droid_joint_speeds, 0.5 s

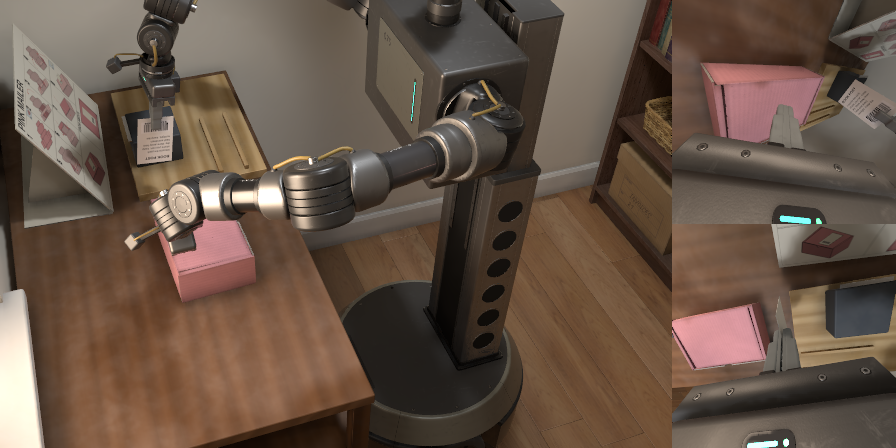R joints 115 24 -113 93 -71 15 -25, 596 -197 999, 16 3 -99, 7 -100 -2, 0. L joints 102 22 -122 80 -26 35 -15, 611 59 924, -6 -64 -76, 1 -77 64, 0. Torso joints 685. Base. Camera 750 1309 2096, -26 -68 -69, -94 34 2

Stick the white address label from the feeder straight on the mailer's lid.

[-0.05, -0.17, 0.12, 0.25, 0.07, -0.38, 1.62, 1.00, 0.00, 0.00, 0.00, 0.00, 0.00, 0.00, 0.00, 1.00, 0.001, 0.000, 0.000, 0.000]
